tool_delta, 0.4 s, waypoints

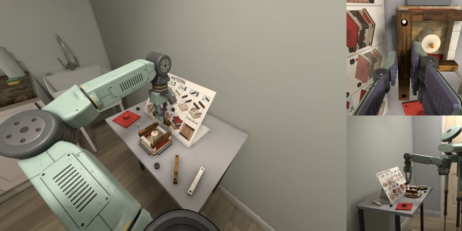R -54 373 446, -1 100 1, -71 0 -71, 15. Base. Head 9 39. Camera 1339, 0 63 77, 100 0 0

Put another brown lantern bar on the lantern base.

R501499533500500500495
